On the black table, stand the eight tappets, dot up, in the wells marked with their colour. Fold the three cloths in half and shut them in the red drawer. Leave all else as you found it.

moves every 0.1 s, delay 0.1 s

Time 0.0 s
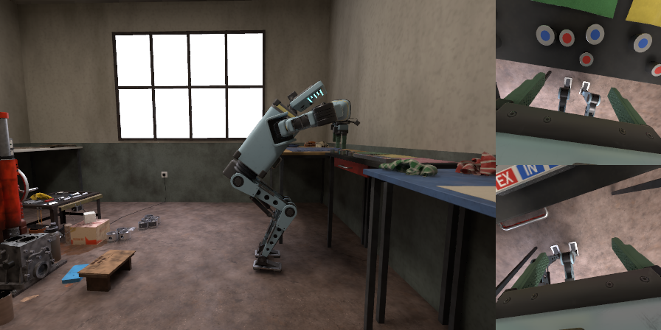C507 R636519608500600500493500400110e593475544 L661511693500600501492501400110e642468767

hold
B500499500
B502497500
B504493500
B506489500
B507486500
B508483500
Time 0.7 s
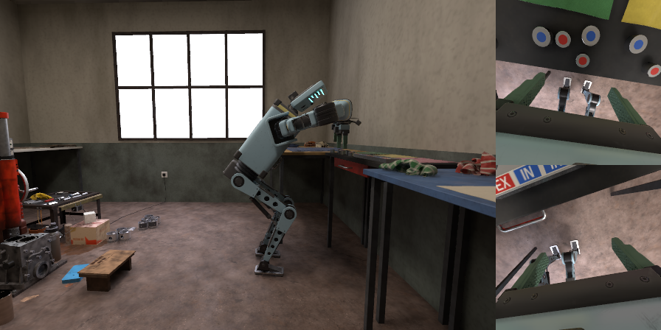C507 R637519605500600500493500400110e594475542 L662511691500600501492501400110e643468764

B510479500
B512476500
B514474500
B515472500
B516469500
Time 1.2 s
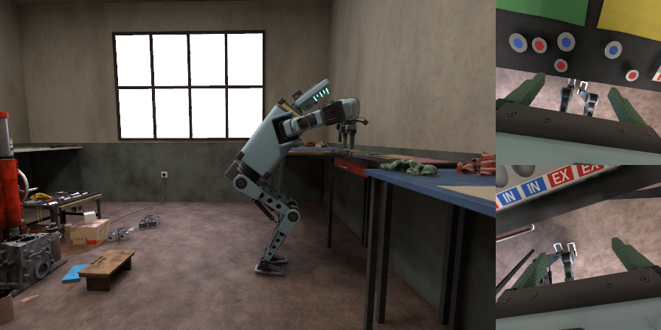C507 R642519593500600500493500400110e599475530 L667511679500600501492501400110e648468752

B516467500
B517465500
B518464500
B519463500
B520462500
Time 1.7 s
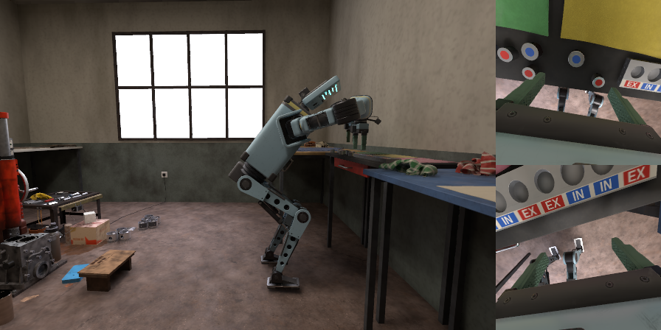C507 R650519574500600500493500400110e607475511 L674511660500600501492501400110e656468733

B520461500
B520461500
B520461500
B519461500
B519462500
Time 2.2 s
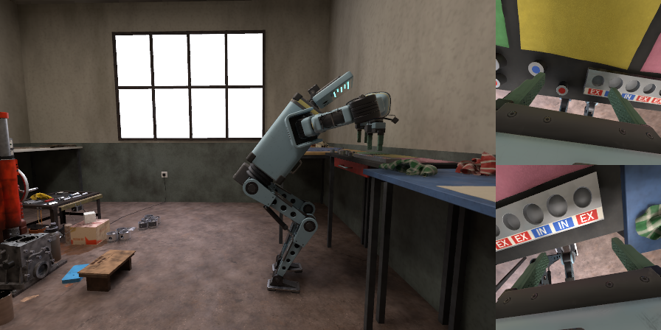C507 R659519552500600500493500400110e616475489 L683511638500600501492501400110e665468711

B518463500
B518465500
B517467500
B516468500
B515470500
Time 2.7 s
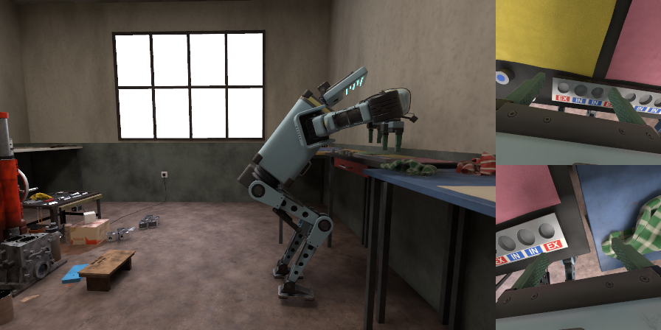C507 R667519532500600500493500400110e624475468 L692511617500600501492501400110e673468691

B514473500
B512476499
B511479500
B509481500
B508484500
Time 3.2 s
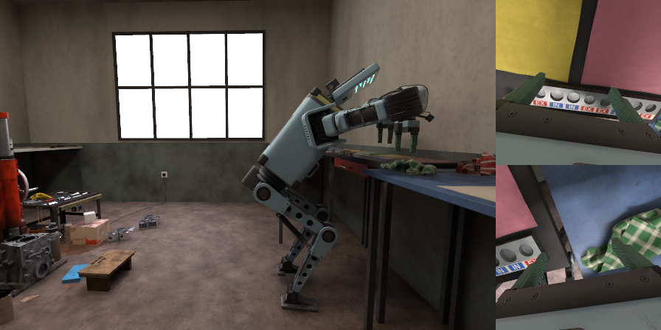C507 R673519517500600500492501400110e630475453 L698511602500600501492501400110e679468676

B506488500
B504492500
B503495500
hold
hold
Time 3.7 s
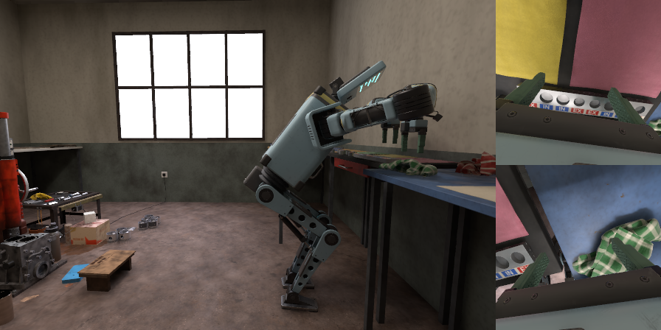C507 R676519511500600500492500400110e633475447 L700511596500600501492501400110e682468669

hold
hold
hold
L499500502500502500500
L497501505500504500496
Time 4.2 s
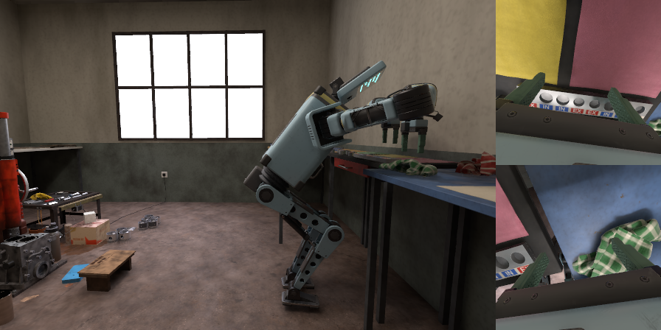C507 R676519511500600500492500400110e633475447 L700511596500600501492501400110e682468669

L495501509500507500500
L493501512500510500491
L490501516500513500500
L488502520500516500496
L487502522500517500500
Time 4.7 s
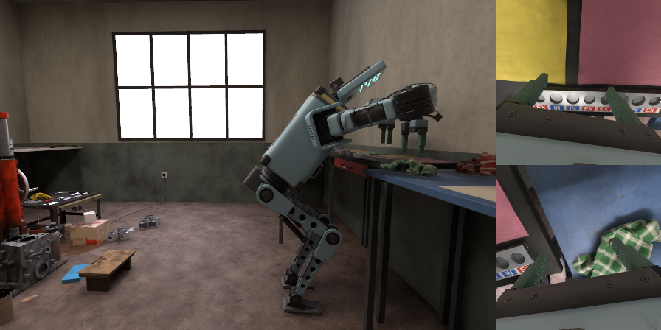C507 R676519511500600500492500400110e633475447 L697511601500600501476501403101e680469675

L488502521500517500495
L488502520500517500500
L487502521500517500496
L487502521500517500500e488502521
L488502521500517501495
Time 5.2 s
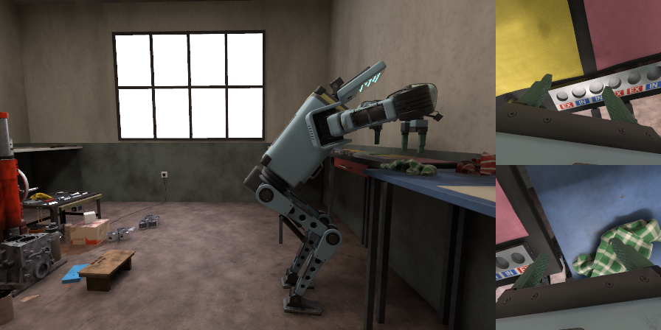C507 R676519511500600500492501400110e633475447 L690513613501600500446501416088e675473687

L488502521501516501500
L488503521501516500495
L487502521500517500500
L487502522500518500496
L487502522500518500500
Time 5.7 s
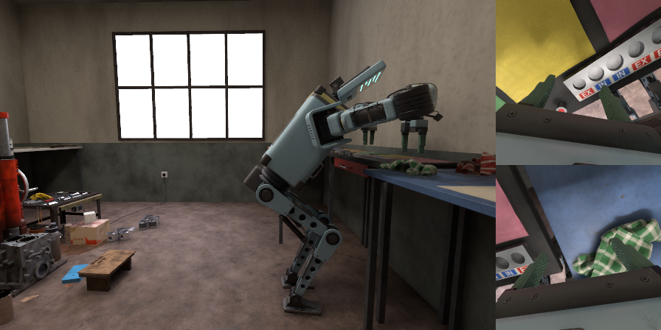C507 R676519511500600501492501400110e633475447 L683514624500600500423501437078e668475698

L487502521500517500495
L488502521500517500500
L488502521500517500495
L487502521500517500500
L487502521500517500496
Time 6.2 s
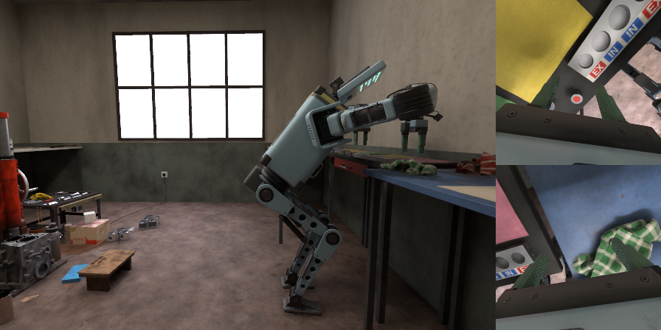C507 R676519511500600500492501400110e633475447 L676515636501600500406500465064e658479709

L488502521501516500500
L488502520501516500497
L490501517500514501500
L491501514500512501500
L494501510500508500500
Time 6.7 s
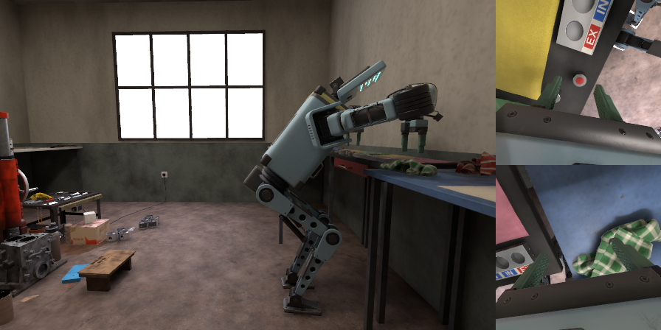C507 R676519511500600500492500400110e633475447 L670516647500600500400500495057e647482717

L497501505500504500500
L499500502
hold
hold
hold
L501504499500500500496
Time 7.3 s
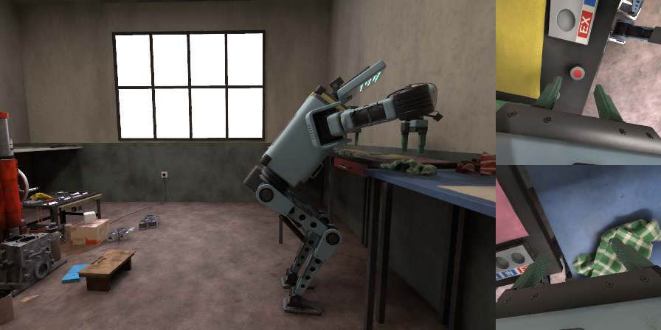C507 R676519511500600500492500400110e633475447 L668516649500600500400500503057e643483719

L501510498500501500490
L501517498
L502521498e498504502
L501521498
L501517498
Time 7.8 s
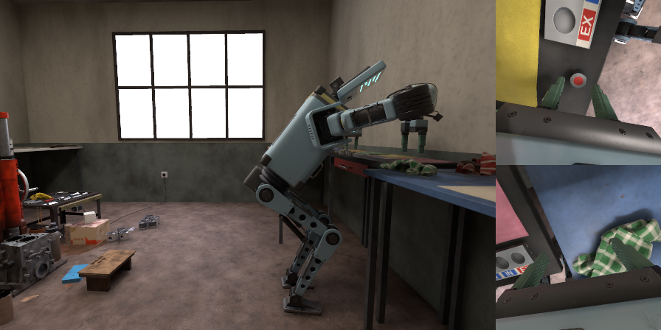C507 R676519511500600500492500400110e633475447 L668524649500600500400500504047e643485719

L500514499
L500510500
L500505500
hold
L500500500
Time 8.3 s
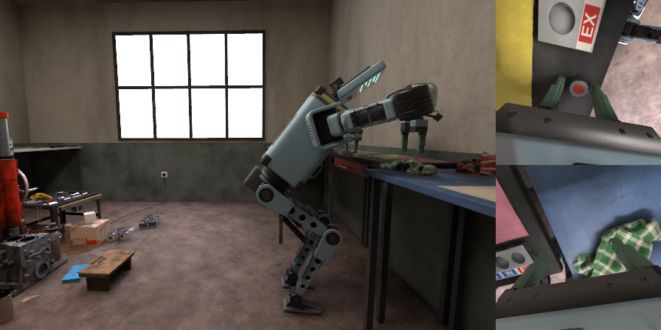C507 R676519511500600500492500400110e633475447 L668529648500600500400500504047e643487720

hold
L500500500500500499496
hold
L500500500500500500496
hold
L500500500500500500496
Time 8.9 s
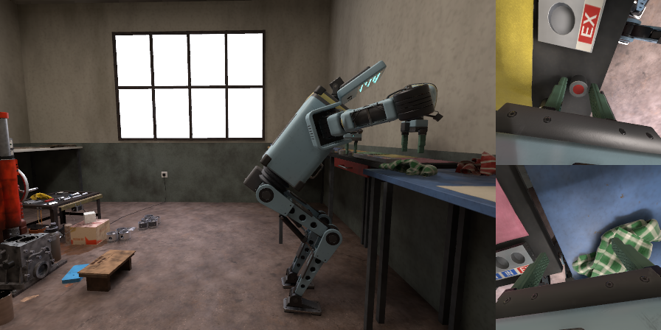C507 R676519511500600500492500400110e633475447 L668529648500600500400500504039e642487720

hold
L500500500500500500496
hold
L500500500500500500496
hold
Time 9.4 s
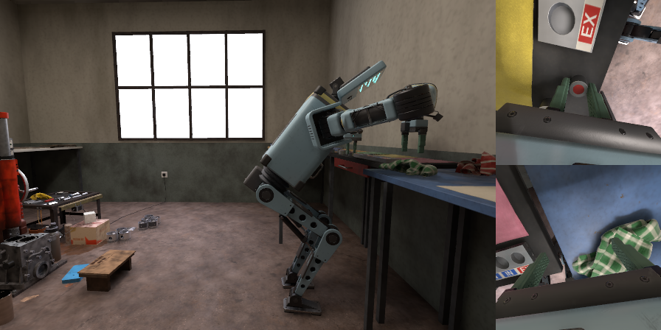C507 R676519511500600500492500400110e633475447 L668529648500600500400500504029e642487720

L500500500500500500496
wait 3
L500496500
L500491500
L500483500
L501477498
L505476487
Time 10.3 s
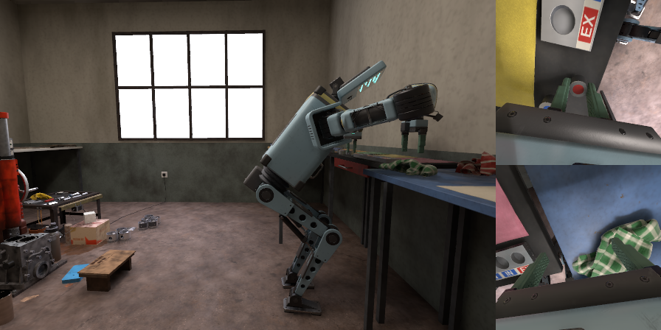C507 R676519511500600500492500400110e633475447 L668525648500600500400500504029e643486720

L510479475
L514488466e538487473
L515496462
L513499466500500500500
L510500474
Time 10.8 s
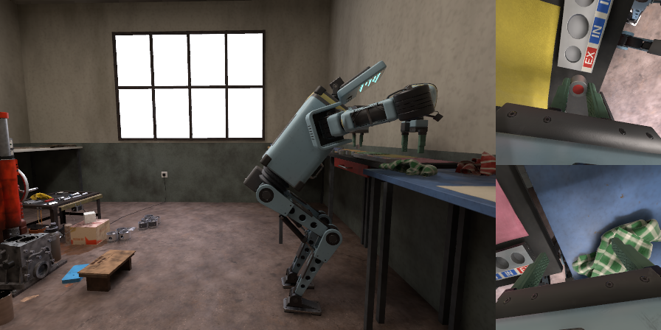C507 R676519511500600500492500400110e633475447 L674517635500600500400500504029e659480708

L507501483
L504500489
L502500495
hold
hold
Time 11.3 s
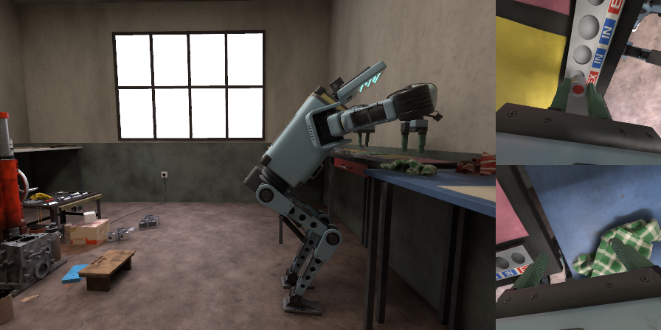C507 R676519511500600500492500400110e633475447 L678517626500600500400500504029e667479700

hold
L500503500
L501506501
L501510502
L501512502
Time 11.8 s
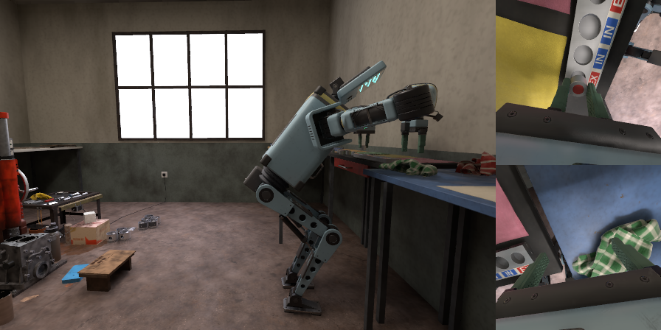C507 R676519511500600500492500400110e633475447 L678519626500600500400500504029e667480700

L500511502
L500508501
L500505500
hold
hold
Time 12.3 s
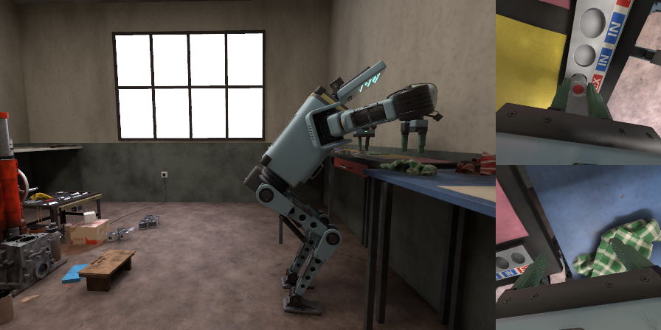C507 R676519511500600500492500400110e633475447 L678524627500600500400500504029e666483701

hold
L500501500
L500503500
L499505500
L499505500
L500505500
L500504500
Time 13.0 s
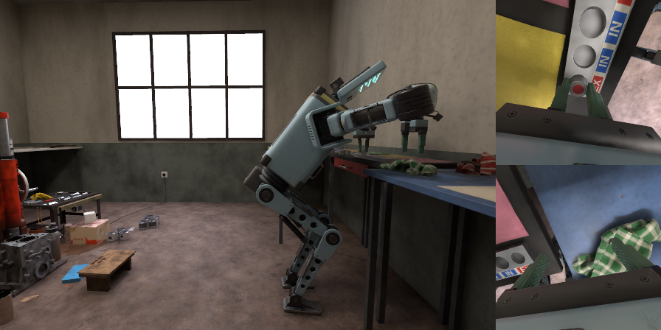C507 R676519511500600500492500400110e633475447 L678525627500600500400500504029e666484702

L500503500
hold
hold
hold
L500499500500500500515
hold
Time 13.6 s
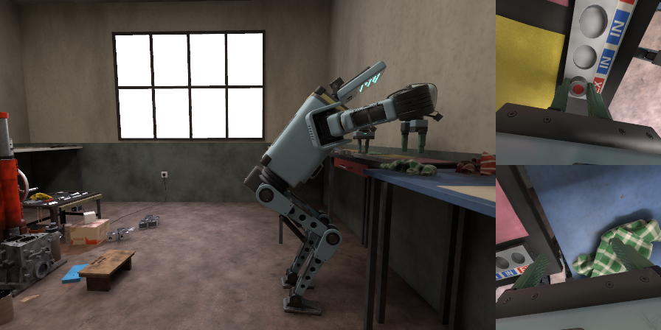C507 R676519511500600500492500400110e633475447 L678527627500600500400500504029e666485702

hold
hold
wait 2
L500497500
L500492501
L500484503
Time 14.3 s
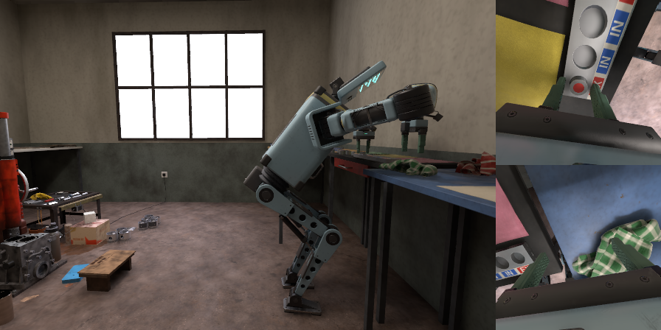C507 R676519511500600500492500400110e633475447 L678526627500600500400500504044e666484702

L501480508500500500503
L502484522e483492516
L503492535500500500504
L503497543
L503499544
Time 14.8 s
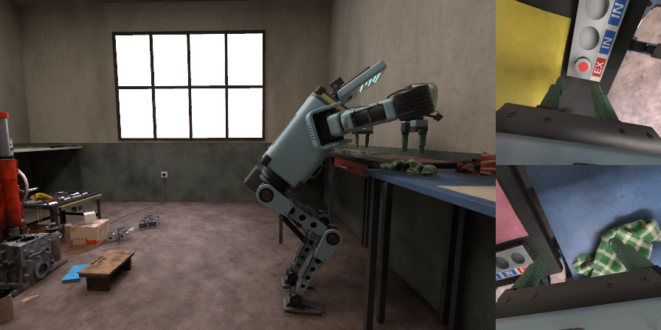C507 R676519511500600501492501400110e633475447 L679518636500600500400500504048e659481708

L503500543
L504501542501500500503
L503503537
L502505529
L502510518
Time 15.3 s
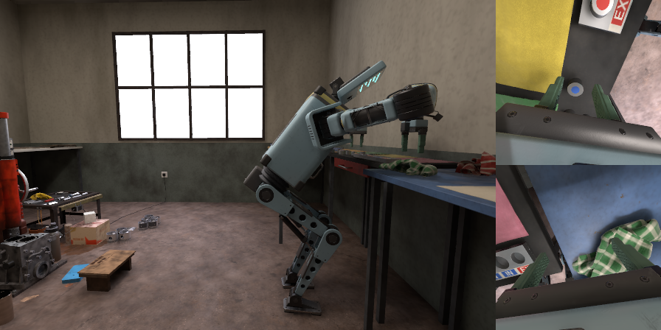C507 R676519511500600500492500400110e633475447 L680519658500600500400500504051e641485721

L502515509
L501518504
L500518501
L500515500
L500510500
